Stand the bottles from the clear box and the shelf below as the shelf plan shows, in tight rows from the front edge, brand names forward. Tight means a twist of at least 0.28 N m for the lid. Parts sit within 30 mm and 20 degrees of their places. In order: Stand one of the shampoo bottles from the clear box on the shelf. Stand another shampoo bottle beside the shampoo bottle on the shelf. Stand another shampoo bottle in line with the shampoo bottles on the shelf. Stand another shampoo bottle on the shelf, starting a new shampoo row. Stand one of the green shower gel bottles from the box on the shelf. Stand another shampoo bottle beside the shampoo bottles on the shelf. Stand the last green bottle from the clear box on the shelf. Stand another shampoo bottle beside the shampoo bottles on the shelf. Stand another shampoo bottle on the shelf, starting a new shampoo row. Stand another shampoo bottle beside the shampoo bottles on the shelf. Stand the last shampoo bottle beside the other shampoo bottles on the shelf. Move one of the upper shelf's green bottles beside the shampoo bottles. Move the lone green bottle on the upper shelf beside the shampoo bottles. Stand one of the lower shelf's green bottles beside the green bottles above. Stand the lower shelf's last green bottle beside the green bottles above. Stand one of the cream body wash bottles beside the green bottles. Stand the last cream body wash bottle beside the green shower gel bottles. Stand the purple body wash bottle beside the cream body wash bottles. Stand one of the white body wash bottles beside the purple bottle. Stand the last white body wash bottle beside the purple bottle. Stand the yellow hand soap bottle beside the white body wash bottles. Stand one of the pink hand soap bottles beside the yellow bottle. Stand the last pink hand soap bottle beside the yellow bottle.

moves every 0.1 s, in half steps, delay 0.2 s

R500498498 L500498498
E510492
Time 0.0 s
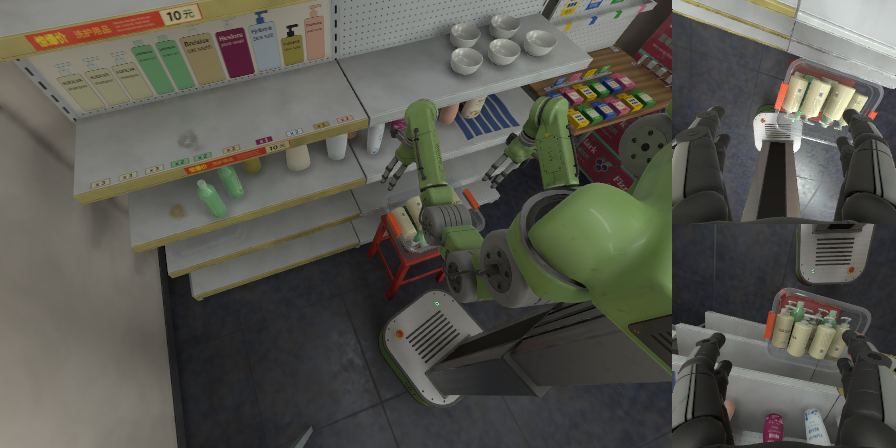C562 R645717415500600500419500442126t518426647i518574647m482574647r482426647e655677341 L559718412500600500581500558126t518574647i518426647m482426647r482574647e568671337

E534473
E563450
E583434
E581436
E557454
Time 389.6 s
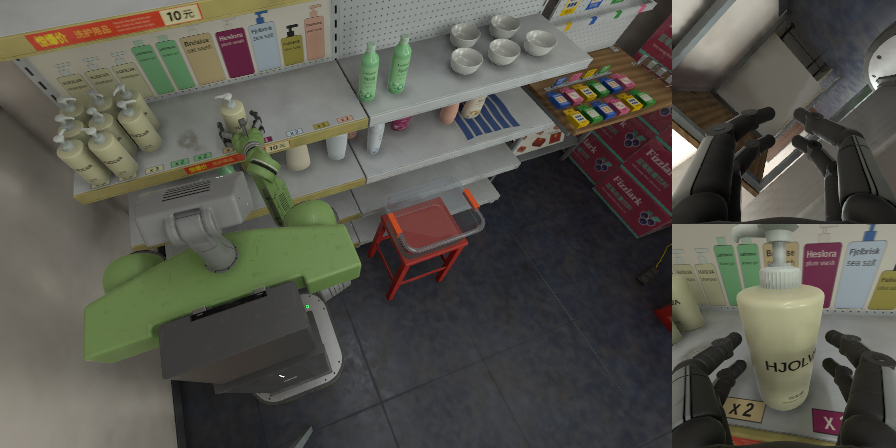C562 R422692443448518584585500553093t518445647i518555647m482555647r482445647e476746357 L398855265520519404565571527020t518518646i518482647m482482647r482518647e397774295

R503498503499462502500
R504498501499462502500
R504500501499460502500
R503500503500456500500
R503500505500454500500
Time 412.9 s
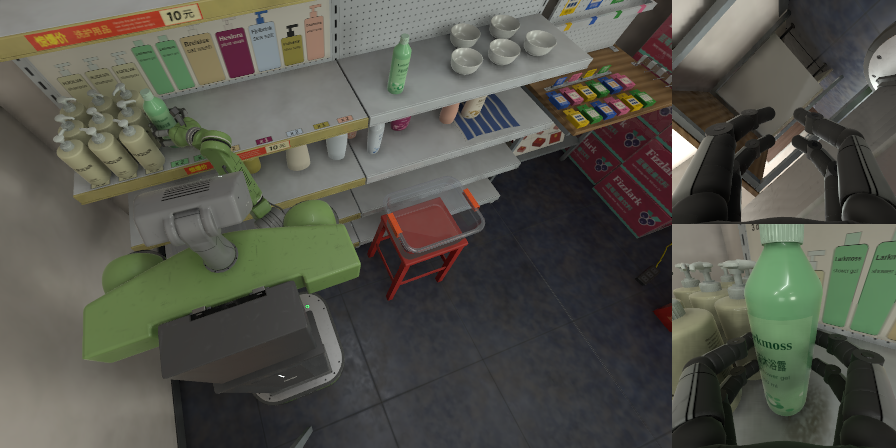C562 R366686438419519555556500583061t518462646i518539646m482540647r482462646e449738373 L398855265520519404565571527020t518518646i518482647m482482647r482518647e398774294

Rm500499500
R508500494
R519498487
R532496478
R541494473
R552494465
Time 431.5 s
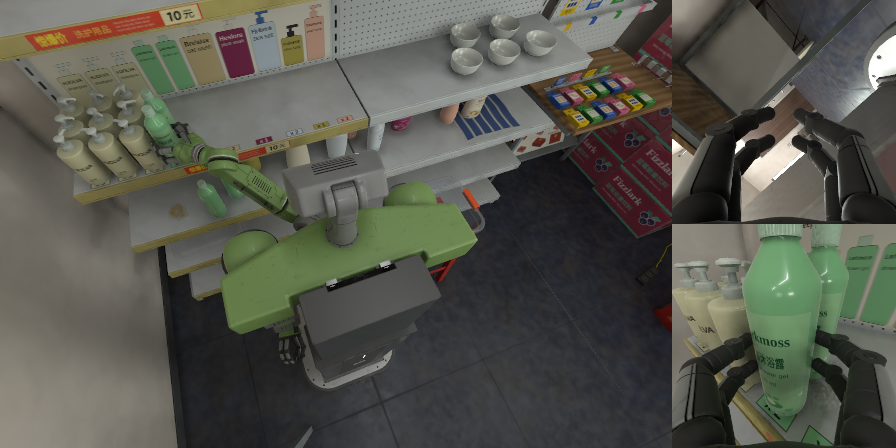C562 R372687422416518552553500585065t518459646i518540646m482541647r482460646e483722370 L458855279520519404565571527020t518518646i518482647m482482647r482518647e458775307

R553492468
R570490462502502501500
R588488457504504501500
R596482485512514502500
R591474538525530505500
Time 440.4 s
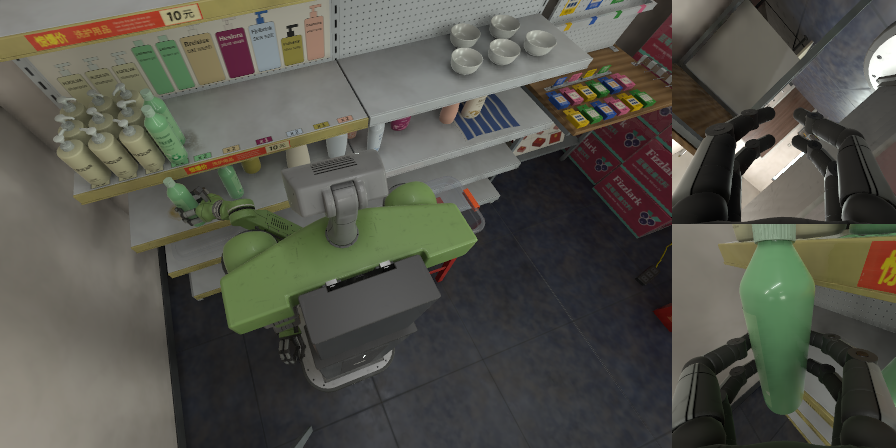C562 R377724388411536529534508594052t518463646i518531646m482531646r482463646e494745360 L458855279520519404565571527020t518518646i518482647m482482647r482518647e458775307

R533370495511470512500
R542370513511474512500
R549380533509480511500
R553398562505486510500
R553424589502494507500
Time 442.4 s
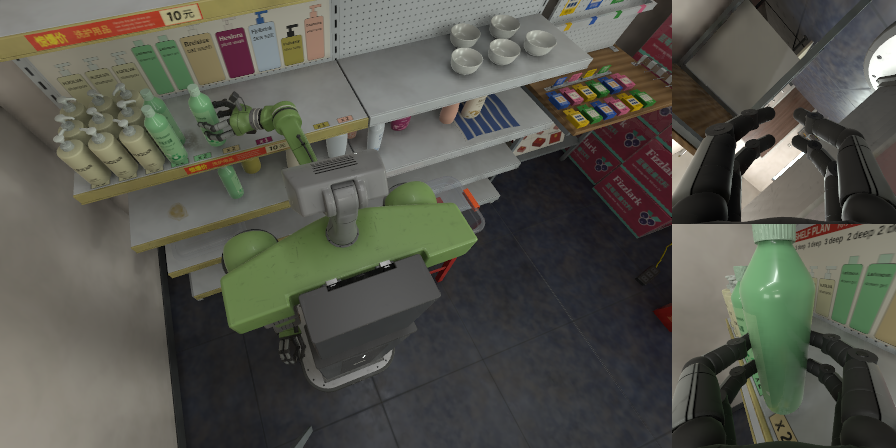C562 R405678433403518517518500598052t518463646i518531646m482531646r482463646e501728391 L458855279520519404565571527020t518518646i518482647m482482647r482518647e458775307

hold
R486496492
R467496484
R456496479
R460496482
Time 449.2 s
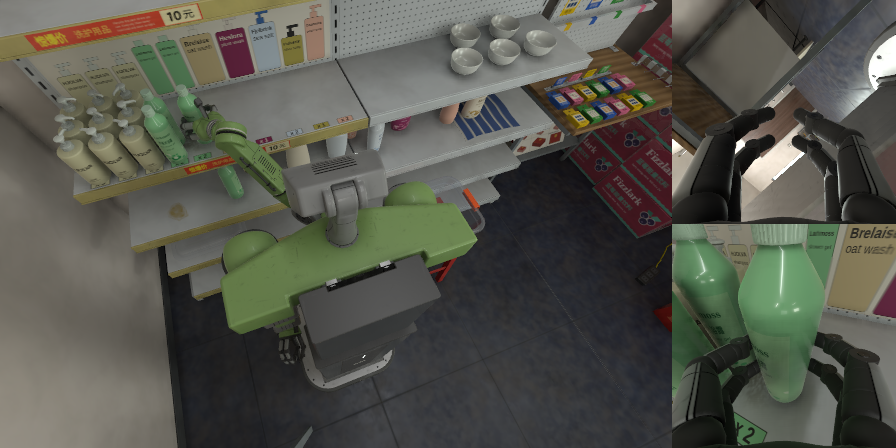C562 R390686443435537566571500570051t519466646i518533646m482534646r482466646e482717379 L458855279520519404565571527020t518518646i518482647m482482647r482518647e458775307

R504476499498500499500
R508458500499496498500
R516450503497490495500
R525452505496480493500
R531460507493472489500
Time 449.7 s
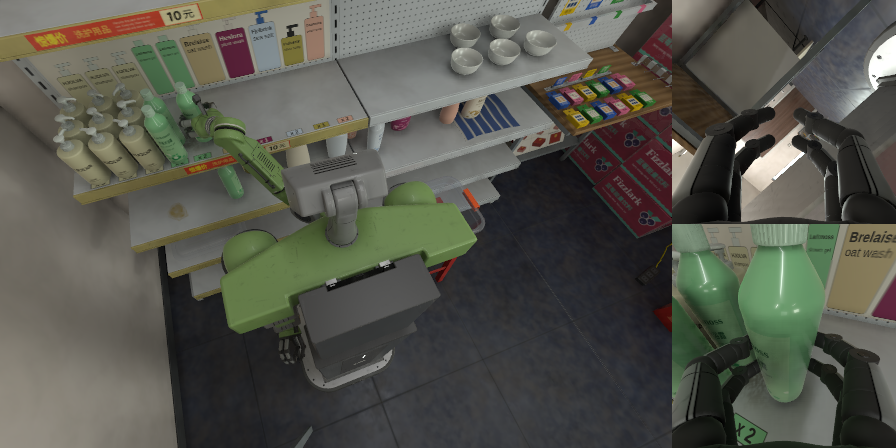C562 R391682443434539564570499572051t519466646i518533646m482534646r482466646e481711381 L458855279520519404566571527020t518518646i518482647m482482647r482518647e458775307

R534472504493462489500
R535484500492456491500
R539496501495452496500
R543502504497452503500
R543510509499450510500
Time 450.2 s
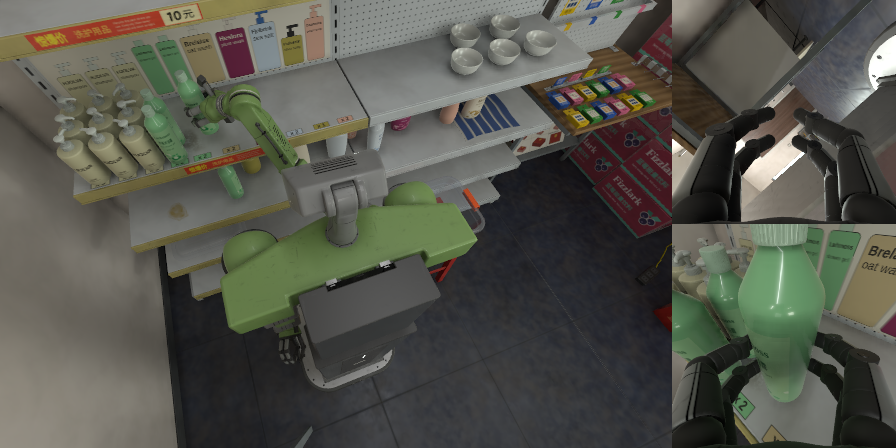C562 R398676444422548540545499589051t519466646i518533646m482534646r482466646e489704392 L458855279520519404565571527020t518518646i518482647m482482647r482518647e458775307

R538512513500450513500
R529512515502454515500
R519508512502462515500
R511502505502478509500
hold
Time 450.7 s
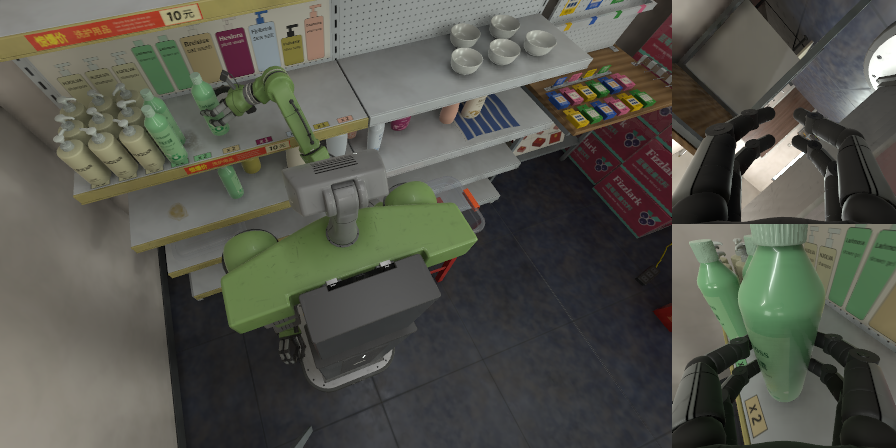C562 R406679446409540504504501600051t519466646i518533646m482534646r482466646e500708404 L458855279520519404565571527020t518518646i518482647m482482647r482518647e459775307

hold
hold
R488502498
R471506498500502500500
R456510495500504500500
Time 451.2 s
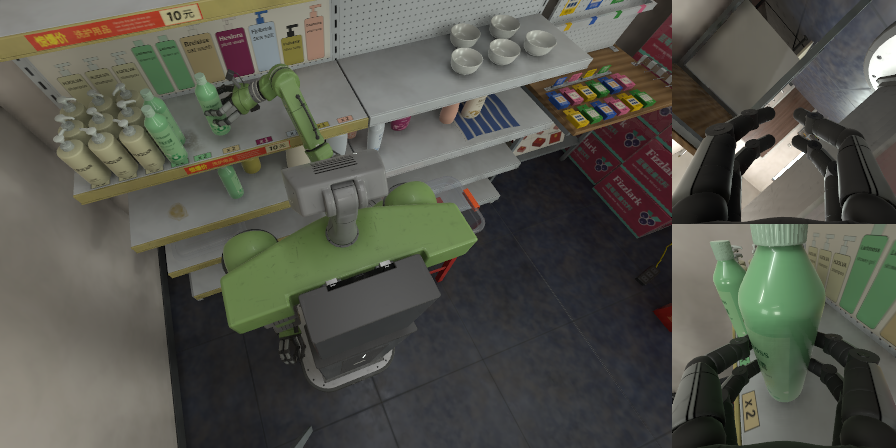C562 R406679446408538498498500600051t519466646i518533646m482534646r482466646e500708405 L458855279520519404565571527020t518518646i518482647m482482647r482518647e459775307

R450512493502504501500
R446514492502504501500
R447510495502506501500
R454508495
R461506497
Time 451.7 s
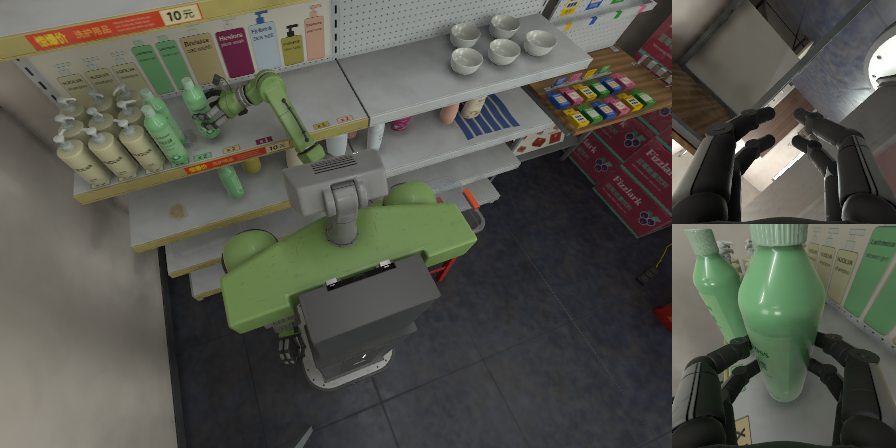C562 R393683446408539501501500600051t519466646i518533646m482534646r482466646e493706402 L458855279520519404565571527020t518518646i518482647m482482647r482518647e458775307

R471506498499502502500
R482506499
R492506498
R499504498
hold
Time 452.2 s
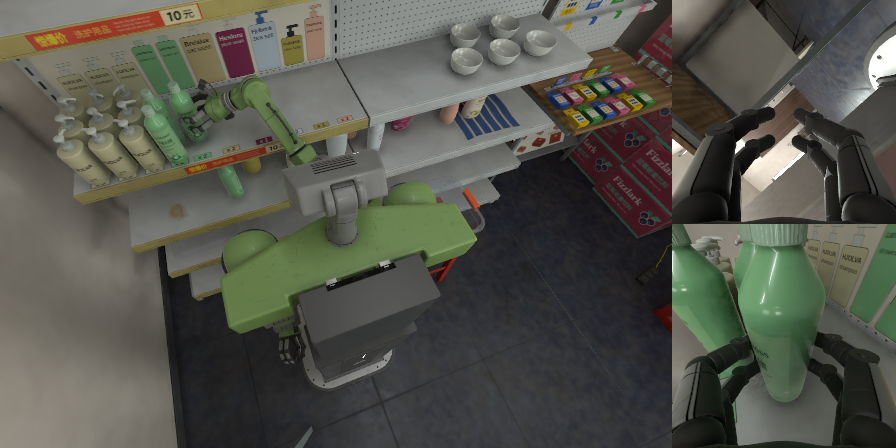C562 R384686445408539502503500600051t519466646i518533646m482534646r482466646e490705401 L458855279520519404565571527020t518518646i518482647m482482647r482518647e459775307

hold
R504500499
hold
Rt500517496i500473493m500473493r500527493
Rt500506499i500491499m500490499r500509499
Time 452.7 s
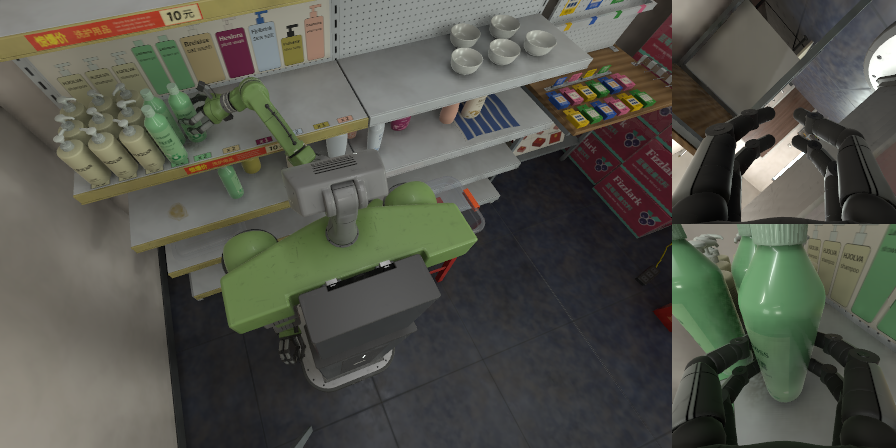C562 R383686445408538503503500600051t519466646i518533646m482534646r482466646e490705401 L458855279520519404565571527020t518518646i518482647m482482647r482518647e458775307

Rt500499500i500501500m500501500r500499500
Rt500499500m500501500r500499500
Rt500499500i500501500m500501500r500499500
R502500499t500499500i500501500m500501500r500499500
Rt500496500i500504500m500504500r500496500
Rt500496500i500505500m500504500r500495500
Ri500504500m500503500r500497500
Ri500502500m500501500
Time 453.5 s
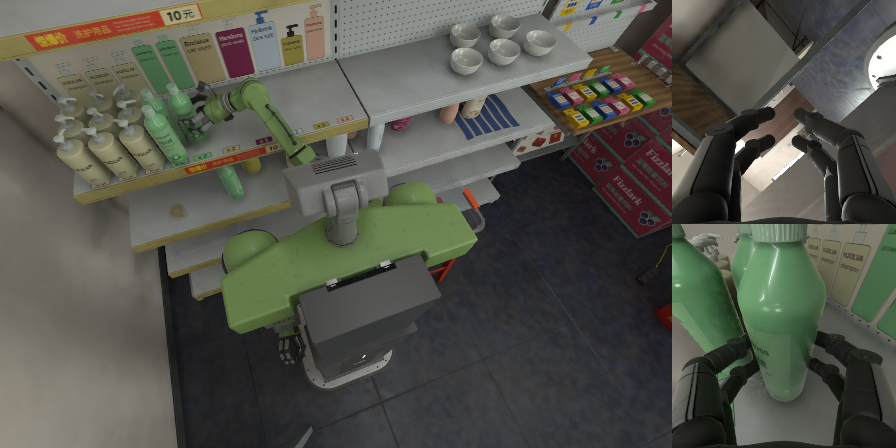C562 R384687445408538503503500600061t519461646i518538647m482539647r482462646e490705401 L458855279520519404565571527020t518518646i518482647m482482647r482518647e458775307

R507498498
R520496497
R538494499
R557494498
R572494496
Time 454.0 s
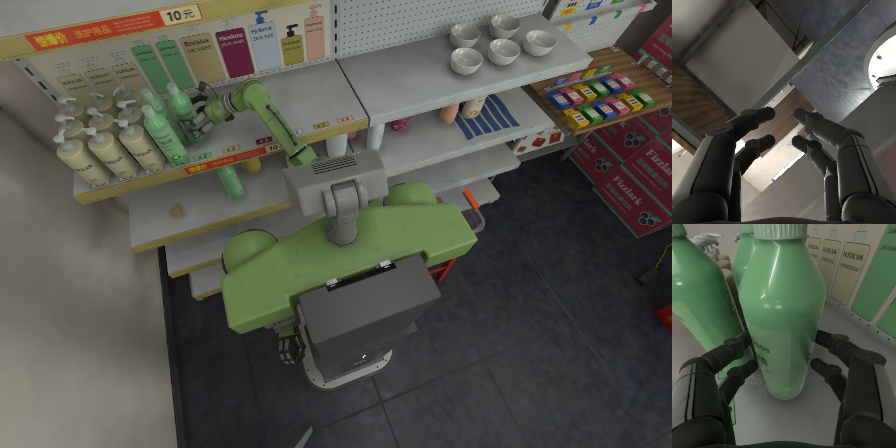C562 R386687445408538503503500600065t519459646i518541647m482540647r482460646e492707401 L458855279520519404565571527020t518518646i518482647m482482647r482518647e459775307

R590492491
R600490480502498501500
R587494445505496504500
R567500407509494505500
R551512386508494507500
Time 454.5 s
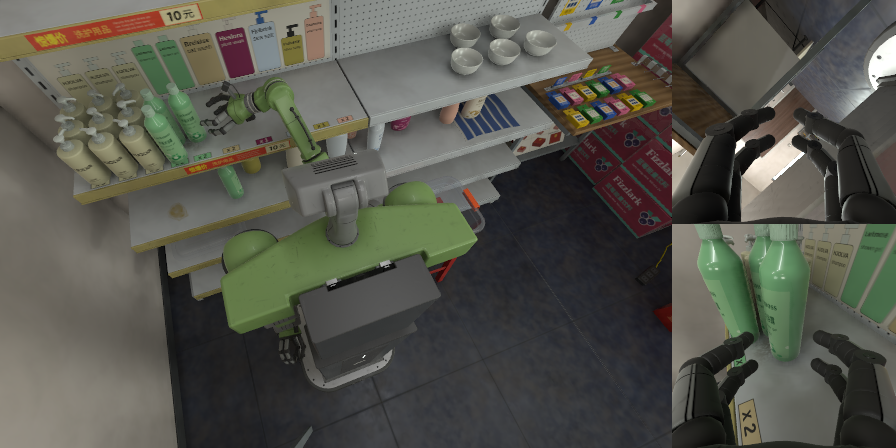C562 R407685442407537503503498600065t519459646i518541647m482540647r482460646e503718399 L458855279520519404565571527020t518518646i518482647m482482647r482518647e459775307

R544522382506494508500
R542536385501492511500
R541548391498490512500
R535570402494488513500
R529590415492486512500
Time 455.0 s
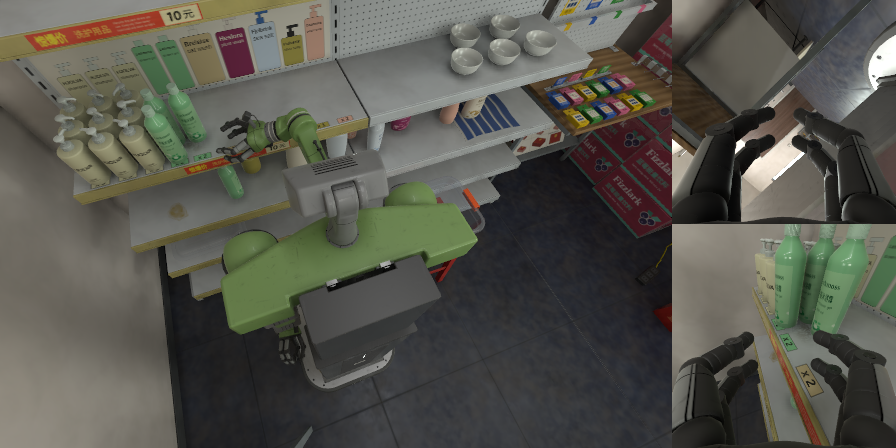C562 R419691414404529501499493600066t519459646i518541647m482540647r482460646e513738382 L458855279520519404565571527020t518518646i518482647m482482647r482518647e458775307

R522610440493488510500
R517624470495490509500
R511630505498492506500
R505628531502494501500
R503622553502496499500
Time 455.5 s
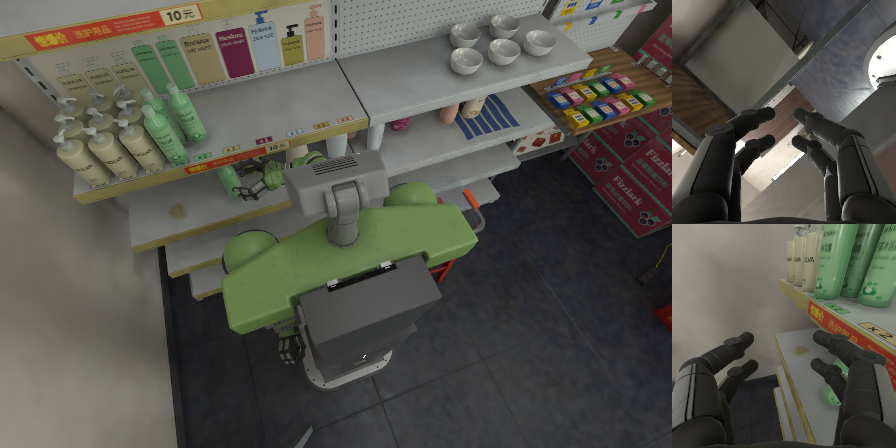C562 R425717398402520492491497600066t519459646i518541647m482540647r482460646e530759366 L458855279520519404565571527020t518518646i518482647m482482647r482518647e458775307

R502614570502498499500
R502602584
R503590595
R505580604498502499500
R508570607496504501500
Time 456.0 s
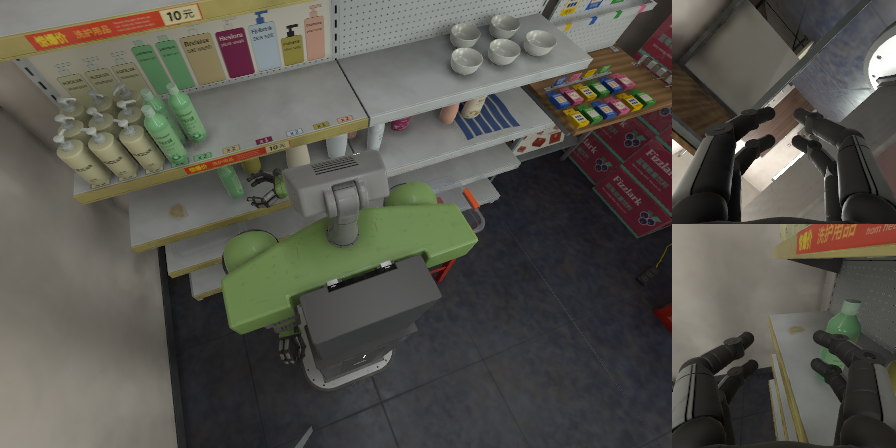C562 R426747416403520489488496599066t519459646i518541647m482540647r482460646e532764369 L458855279520519404565571527020t518518646i518482647m482482647r482518647e458775307

R511554597493506504500
R514538579494506505500
R510520545
R504506514
hold
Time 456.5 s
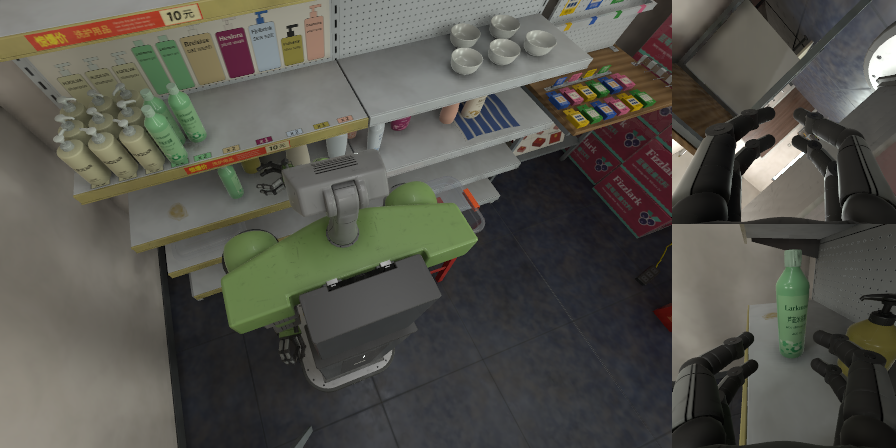C562 R428762440402517491491500600066t519459646i518541647m482540647r482460646e529762381 L458855279520519404565571527020t518518646i518482647m482482647r482518647e458775307

hold
R501498498
hold
R500498500
R498500499
hold
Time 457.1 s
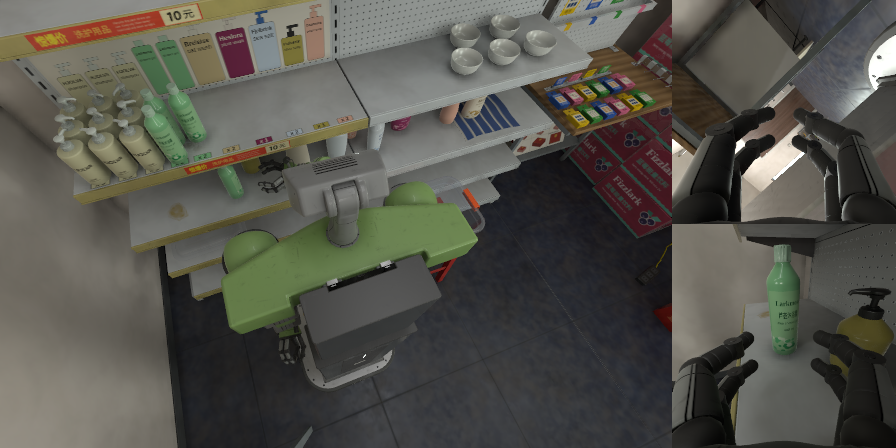C562 R428762441402517492491500600066t519459646i518541647m482540647r482460646e529762381 L458855279520519404565571527020t518518646i518482647m482482647r482518647e458775307

hold
hold
R476498497t500495500i500506500m500506500r500494500
R450500493498502499500t500493500i500507500m500508500r500492500
R429500492i500506500
R424502490
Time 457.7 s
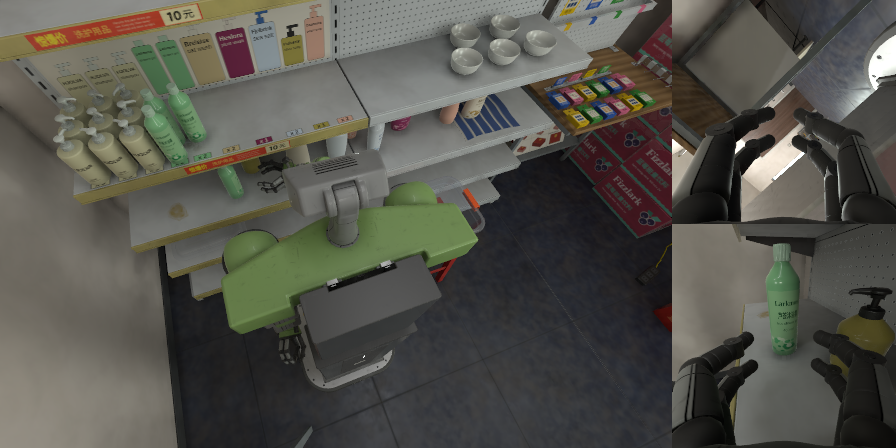C562 R425762441402517492491500600071t519457646i518543647m482543647r482457646e526761382 L459855279520519404565571527020t518518646i518482647m482482647r482518647e458775307

R423502492m500501500
R427504493
R435504493
R445502494
R460500494
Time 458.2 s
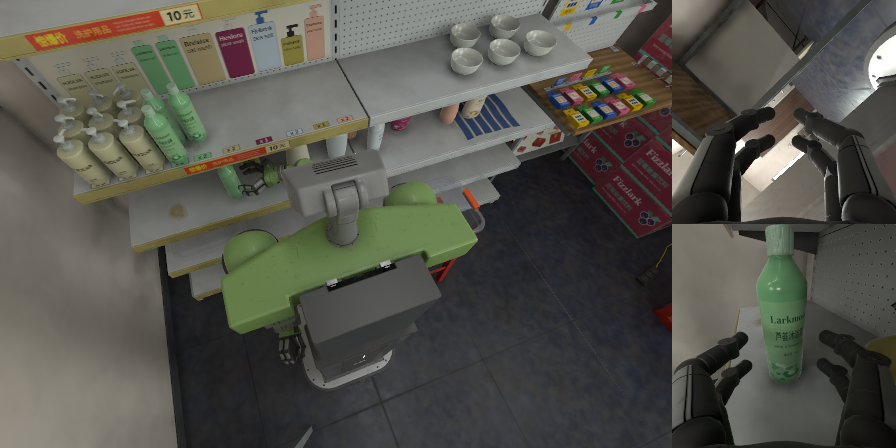C562 R405763439402517492492501600079t519452646i518547647m482548647r482452646e516756386 L458855279519519404565571527020t518518646i518482647m482482647r482518647e458775307

R474502496
R487500496
hold
hold
hold
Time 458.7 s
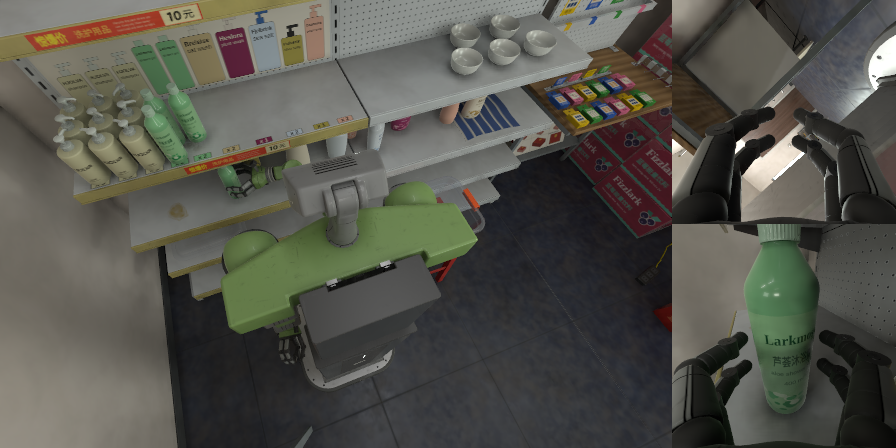C562 R396764438402517492492501600079t519452646i518547647m482548647r482452646e512754387 L458855279520519404565571527020t518518646i518482647m482482647r482518647e458775307

hold
R502498501
hold
R504498499
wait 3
Rt499505500i500495500m500495500r500505500
hold
Rt500505500m500495500r500505500
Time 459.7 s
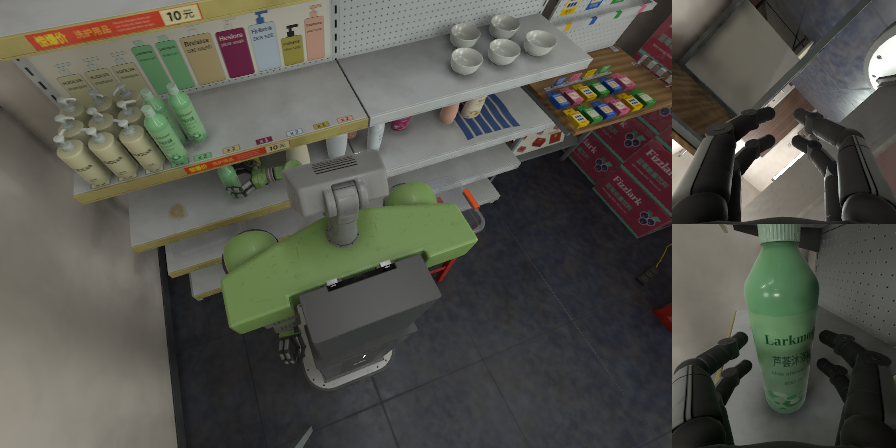C562 R397764438402517492492501600079t519453646i518547647m482548647r482452646e512754387 L458855279520519404565571527020t518518646i518482647m482482647r482518647e458775307

Rt500505500i500495500m500495500r500505500
Rt500505500i500495500m500495500r500505500
Rt500505500i500495500m500495500r500505500
Rt500505500i500495500m500495500r500505500
Rt500505500i500495500m500495500r500505500
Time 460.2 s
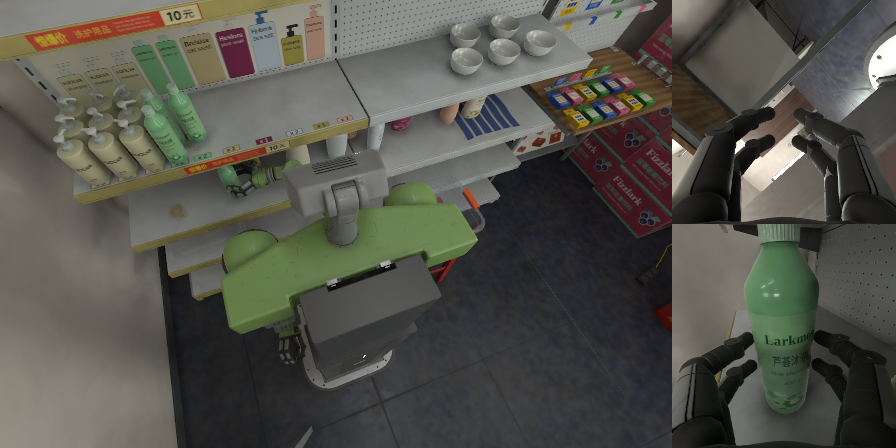C562 R397764438402517492492501600063t518461646i518540647m482540647r482460646e512754387 L458855279520519404565571527020t518518646i518482647m482482647r482518647e458775307

Rt500499500i500495500m500495500r500505500
Rt500499500i500500499m500500499r500505500
Rt500509499i500488498m500488498r500512498
Rt500520496i500474493m500474493r500526493
Rt500526493i500463488m500463488r500536488
